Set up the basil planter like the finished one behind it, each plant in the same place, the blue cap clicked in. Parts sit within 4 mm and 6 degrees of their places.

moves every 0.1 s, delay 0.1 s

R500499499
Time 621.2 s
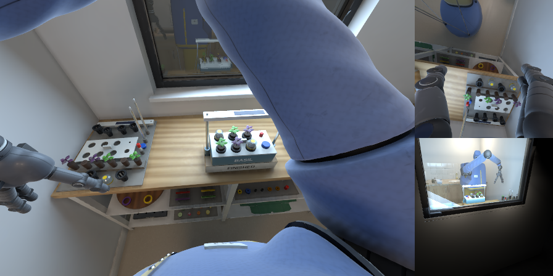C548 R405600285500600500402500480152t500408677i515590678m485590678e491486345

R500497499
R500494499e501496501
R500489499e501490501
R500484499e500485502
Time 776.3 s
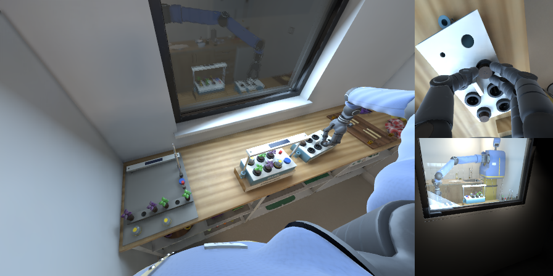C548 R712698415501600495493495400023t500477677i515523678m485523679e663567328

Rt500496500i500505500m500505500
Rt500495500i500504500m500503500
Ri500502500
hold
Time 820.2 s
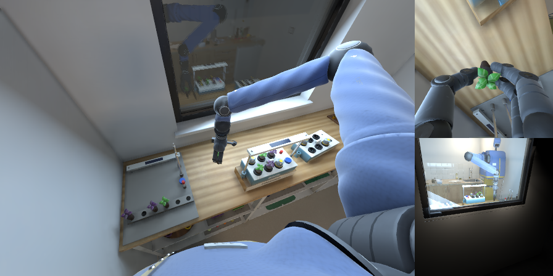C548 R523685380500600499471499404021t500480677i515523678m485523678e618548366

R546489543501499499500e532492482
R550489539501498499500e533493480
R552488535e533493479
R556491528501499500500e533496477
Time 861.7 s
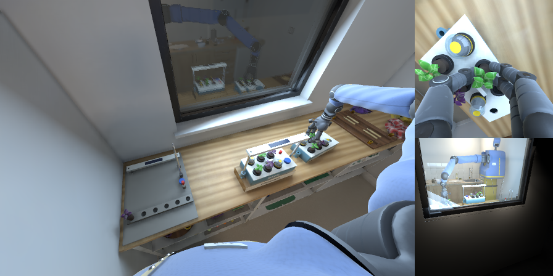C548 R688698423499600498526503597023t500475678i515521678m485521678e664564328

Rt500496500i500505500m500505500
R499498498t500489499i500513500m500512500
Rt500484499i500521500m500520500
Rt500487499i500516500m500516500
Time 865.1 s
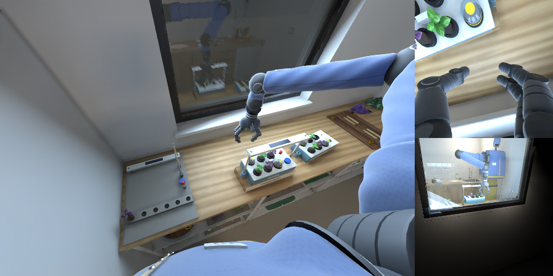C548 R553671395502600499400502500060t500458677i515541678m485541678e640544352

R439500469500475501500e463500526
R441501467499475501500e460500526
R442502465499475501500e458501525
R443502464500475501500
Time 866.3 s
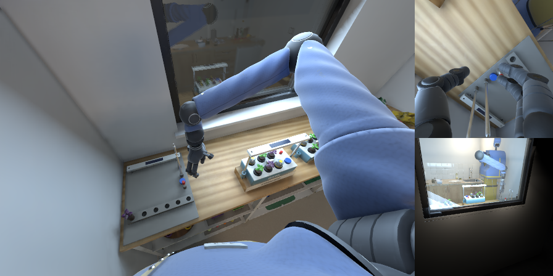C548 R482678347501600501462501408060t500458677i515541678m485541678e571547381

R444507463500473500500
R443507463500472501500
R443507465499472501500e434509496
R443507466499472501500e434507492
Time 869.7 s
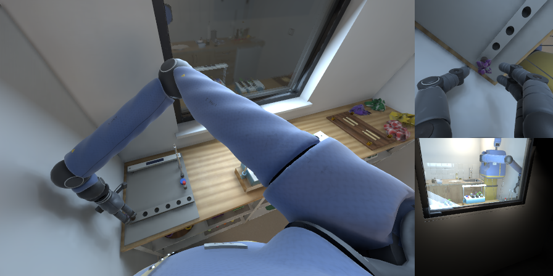C548 R400692300500600500583500444060t500458677i515541678m485541678e477561359

R500524499e504533500
R500524498e499523497
R500518498t500504500i500495500m500496500
R500513498t500505500m500495500
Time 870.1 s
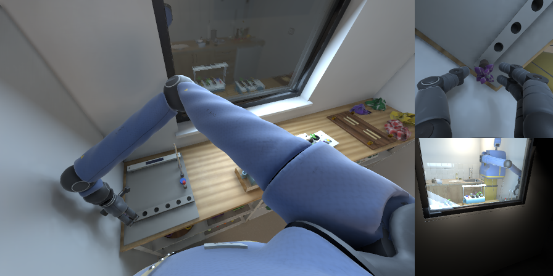C548 R400703300501600500583499444060t500458677i515541678m485541678e477572357

R501508499t500505500i500495500m500495500
R501504499t500505500i500494500m500495500
Rt500505500i500494500m500495500
Rt500505500i500494500m500495500
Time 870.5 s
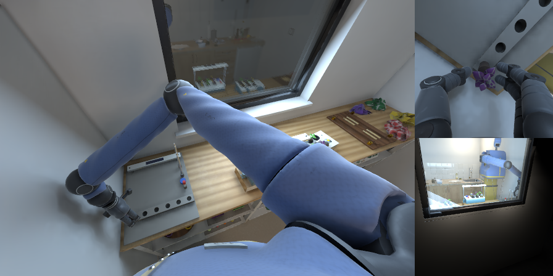C548 R400706300501600500583499444048t500464677i515534678m485535678e477574357

R500499499t500505500i500494500m500495500
Rt500505500i500494500m500495500
Rt500505500i500494500m500495500
Rt500505500i500494500m500495500
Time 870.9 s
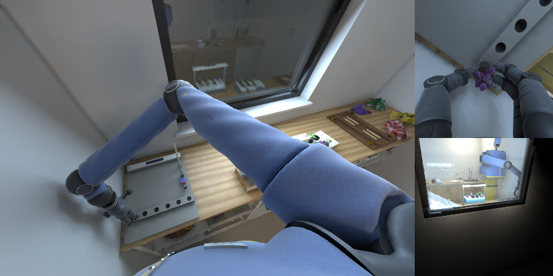C548 R400706300500600500583500444036t500470677i515527678m485529678e477574357

Rt500505500i500494500m500495500
Rt500505500i500494500m500495500
Rt500505500i500494500m500495500
Rt500505500i500494500m500495500
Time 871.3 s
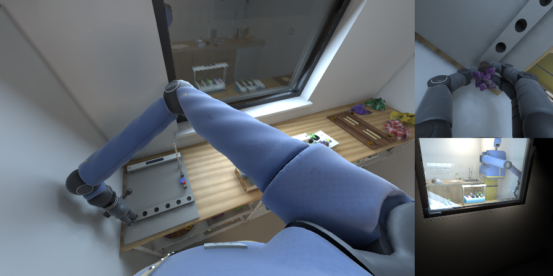C548 R400706300500600500583500444024t500476677i515521678m485523678e477574357

Rt500500499i500499500m500495500
Rt500499499i500500499m500499500
Rt500505498i500495498m500498499
Rt500507498
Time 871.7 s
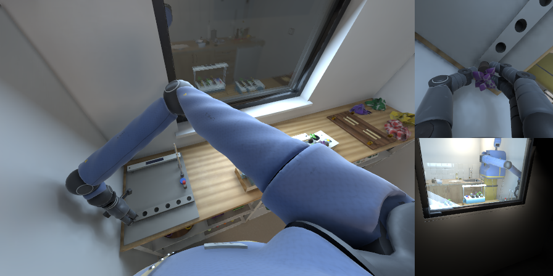C548 R400706300500600500583500444023t500475677i515520679m485520678e477574357

Rt500506499
hold
hold
hold
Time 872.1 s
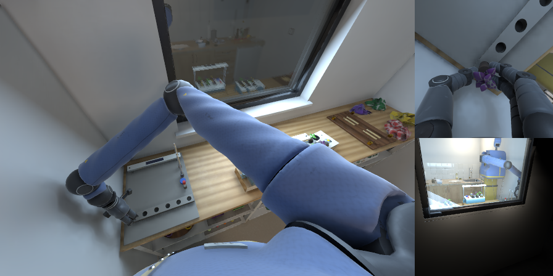C548 R400706300500600500583500444021t500477677i515520679m485521678e477574357

R500491499
R502484500
R508481503500501500500
R515481507500503500500
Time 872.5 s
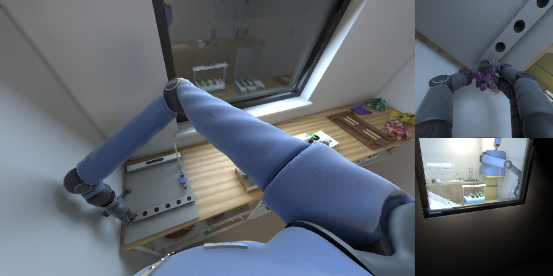C548 R401702300500600500582500443021t500477677i515520679m485521678e479570359

R525482513500505500500
R534483517500507500500
R542484521500509500500
R547483525500511499500
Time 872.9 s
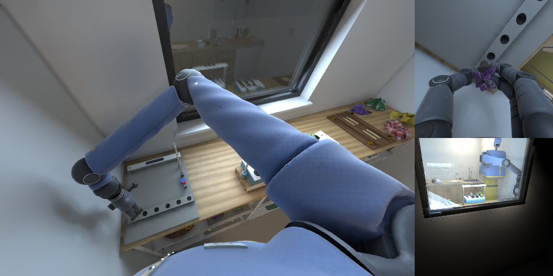C548 R412695306500600500577500437021t500477677i515520679m485521678e493566367

R552483528500513499500t500505499m500497499e556485526
R555483529499514499500i500494499m500496499e561486524
R556483530500515499500t500506498i500494498e565487522
R556483531500515499500e566486518
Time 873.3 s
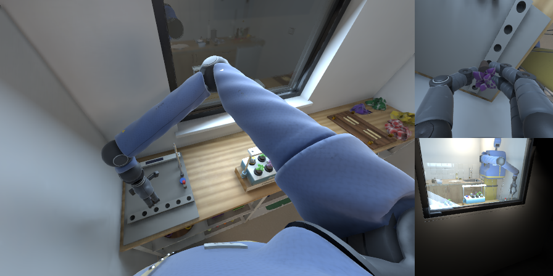C548 R435687319500600500563500422021t500477677i515520679m485521678e518559377

R556484530500516499500
R555483531500517499500
R554485530500518499500e570486507
R554485532500519499500e572484503
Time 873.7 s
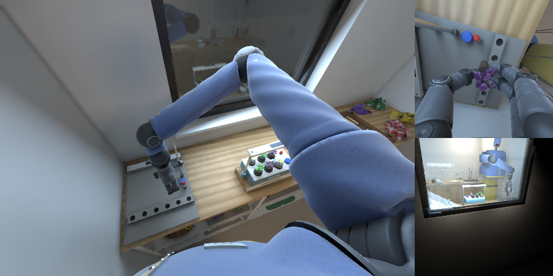C548 R459681332499600500542500409020t500477677i515520679m485520678e548553382

R553487534500519499500
R552489535500519499500
R551490537500519499500
R550492539500518499500e566492487
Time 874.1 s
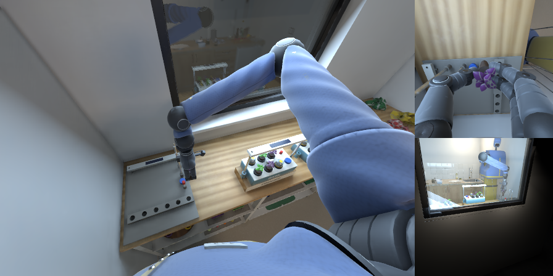C548 R483676347500600500514500401020t500477677i515520679m485520678e579549380

R550493539500518499500e563492484
R550493539500519499500e561493482
R551493540501519499500e559495480
R552495538501518499500e556498478
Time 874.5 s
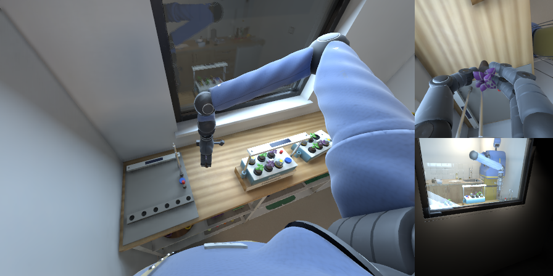C548 R505673365500600499486499401020t500477677i515520679m485520678e606545372

R553496536500519499500e554500476
R553496535500519500500e550501474
R555496533501519500500e549501472
R556496530501519499500e546501472
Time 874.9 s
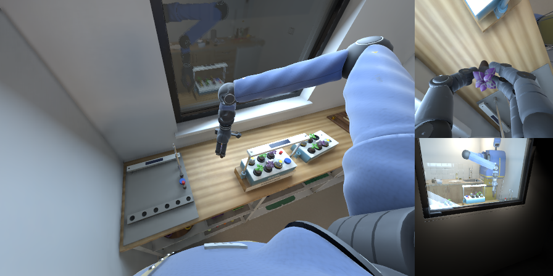C548 R525672379500600499462499407020t500477677i515520679m485520678e623545364

R558496528501519499500e541502472
R558497526501518499500e538503472
R559497525501518499500e537504471
R560497524500519499500e535504471
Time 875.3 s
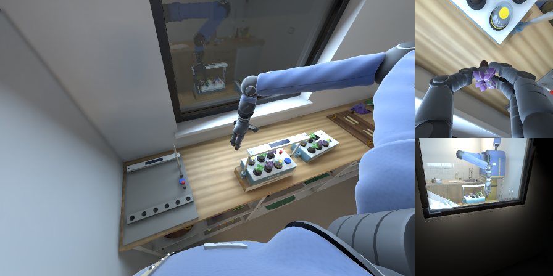C548 R554671394500600499435499424020t500477677i515520679m485520678e645546348

R561498523500519499500e530504473
R561498521501518499500e528504473
R561498519501518499500e527505473
R561497519501518499500e524505475
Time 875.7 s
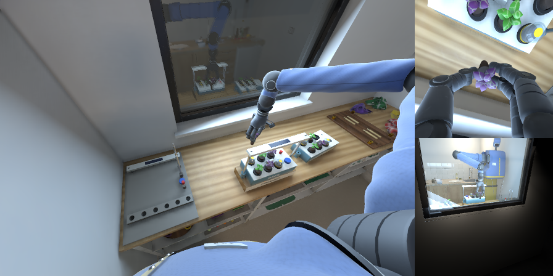C548 R581671403500600499417499445020t500477677i515520679m485520678e658547336

R561497518501518499500e519503478
R562497517500518499500
R563496517500517499500
R563495516501516499500
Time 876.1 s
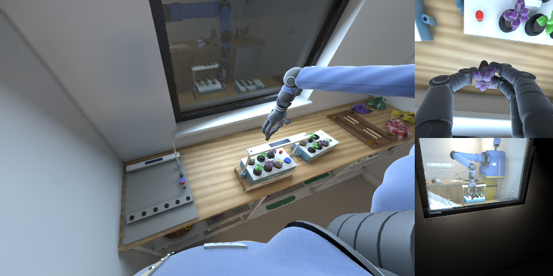C548 R608669412499600499405499469020t500477677i515520679m485520678e665548326

R563496515501516499500e510503487
R562495514501516499500e506501492
R562494513501516499500e505501493
R562494512501516499500e501503498
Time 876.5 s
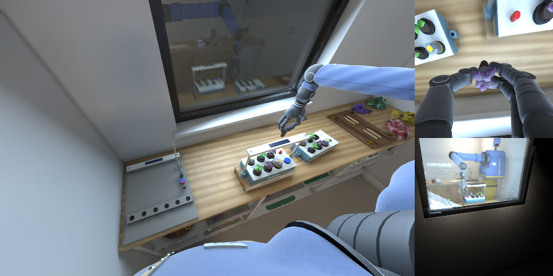C548 R632670418499600499400499490020t500477677i515520679m485520678e669550322

R563493512500515499500e500502500
R563492512500514498500
R564494510501514498500
R564496509501514499500
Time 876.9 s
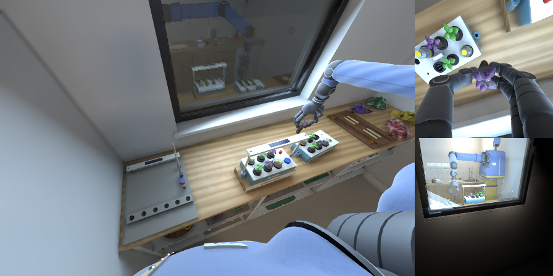C548 R664667424499600499401500516020t500477677i515520679m485520678e670550320

R564499509501514499500
R561504510500514498500e482507527
R554513509500513498500e477512533
R544518508501510498500
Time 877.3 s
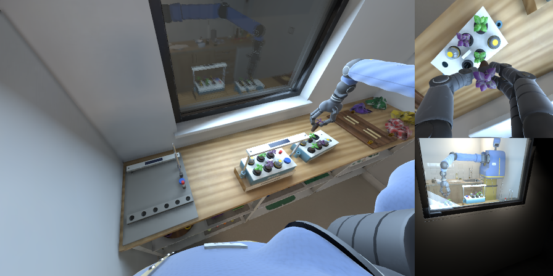C548 R691669428499600499407499537020t500477677i515520679m485520678e664553328

R531524505501507498500
R517525502501504499500
R507520500501502499500
R501513498
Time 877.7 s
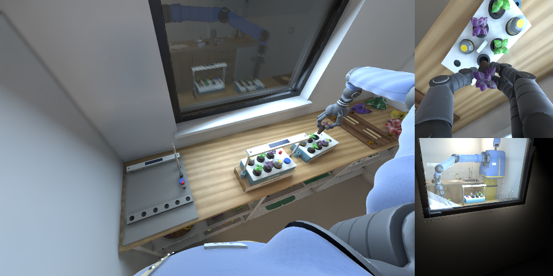C548 R704680430499600499411500545020t500477677i515520679m485520678e658561334

R499505498
hold
hold
hold
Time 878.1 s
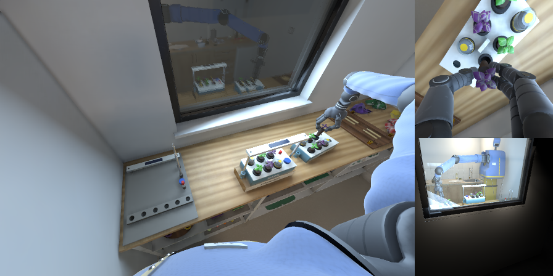C548 R705683430500600500411500546020t500477677i515520679m485520678e658562335

hold
hold
R496498496
hold
R497497496
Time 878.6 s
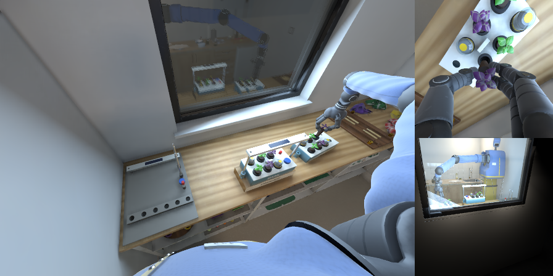C548 R704683430500600500411500546020t500477677i515520679m485520678e659562334

hold
hold
hold
hold
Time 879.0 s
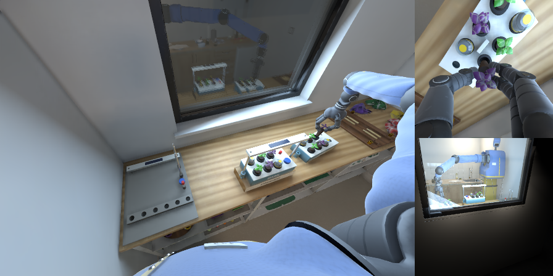C548 R704683430500600500411500546020t500477677i515520679m485520678e659562334

hold
hold
R499504498
R499512498501501501500
R498517498
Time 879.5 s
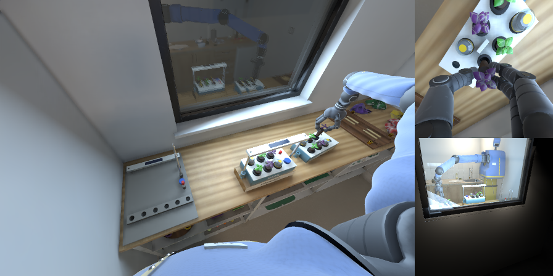C548 R704684430500600500411500546020t500477677i515520679m485520678e658563335

R499519497
R498518498
R498515497
R498512497
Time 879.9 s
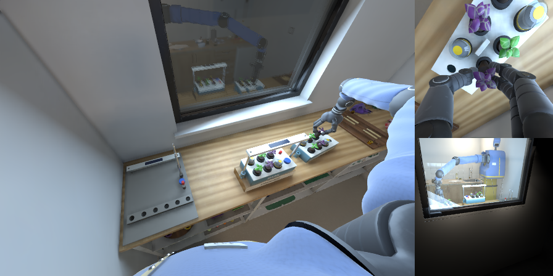C548 R704693430499600501411499546020t500477677i515520679m485520678e656569336

R499510497
R498507497
R499505497t500504499i500496499
Rt500501500i500499500m500499500
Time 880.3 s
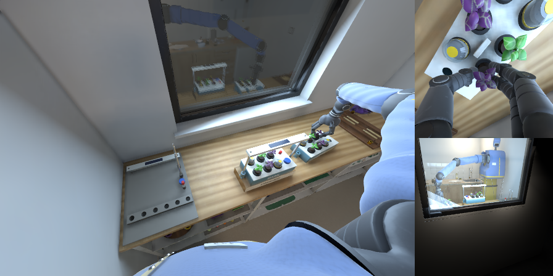C548 R704698430499600501411499546020t500477677i515520679m485520678e655572337

Rt500499500i500501500m500501500
R498499497t500498500i500502500m500503500
Rt500497500i500504500m500504500
Rt500496499i500505500m500505500
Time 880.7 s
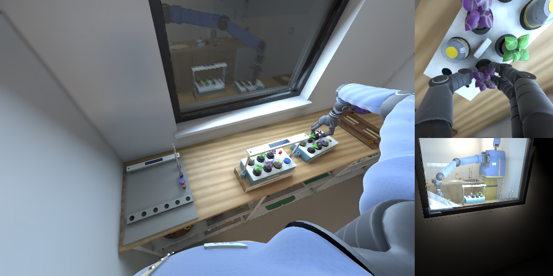C548 R704699430499600501411499546023t500475677i515520678m485521678e655572337

Rt500489499i500516500m500512500
Rt500484500i500523500m500520500
Rt500487500i500525499m500518500
Ri500511499m500509499
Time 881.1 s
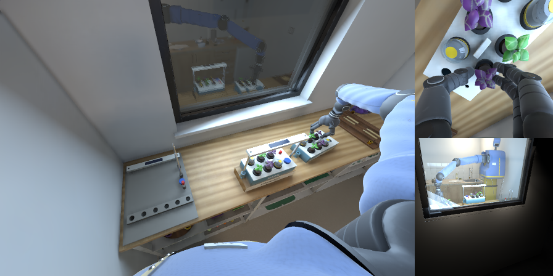C548 R704699430499600501411499546051t500463677i515537678m485536678e655572337

Ri500501500m500502500
Ri500495500m500499500
Rm500499500
Ri500498500
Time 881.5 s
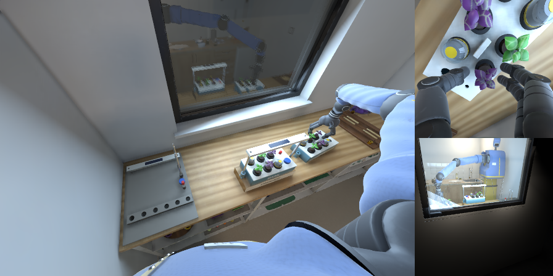C548 R704699430499600501411499546061t500458677i515541678m485541678e655572337

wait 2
R497497497
R497496496499500499500t500504500i500496500m500496500
R497496496t500505500m500495500
Rt500505500i500495500
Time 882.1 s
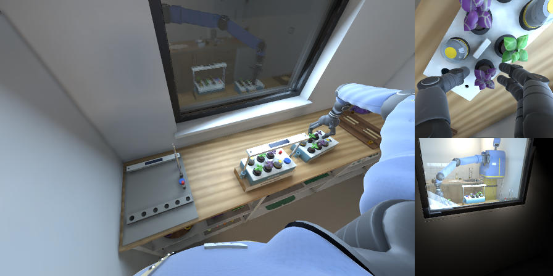C548 R704698430500600500411500546057t500460677i515539678m485540678e655571337

Rt500505500i500495500m500495500
Rt500505500m500495500
Rt500505500i500495500m500495500
Rt500505500i500496500m500495500
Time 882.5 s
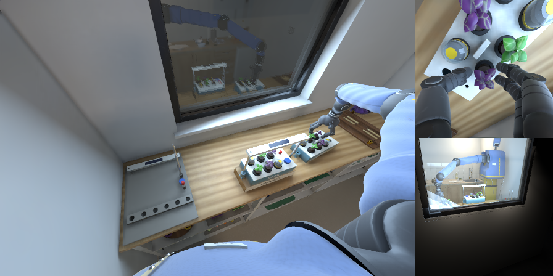C548 R704698430500600500411500546046t500466677i515534678m485534678e655571337

Rt500505500i500496500m500495500
Rt500505500i500496500m500495500
Rt500505500i500496500m500495500
Rt500505500i500496500m500496500
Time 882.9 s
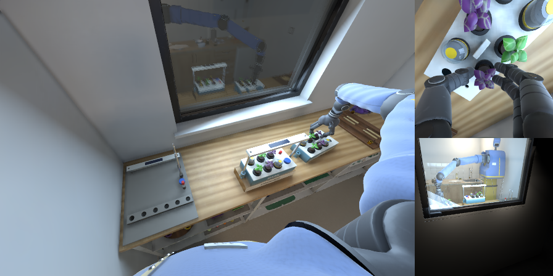C548 R704698430500600500411500546035t500472677i515530678m485528678e655571337

Rt500505500i500496500m500496500
Rt500505500i500496500m500496500
Rt500505500i500496500m500496500
Rt500505500i500496500m500496500
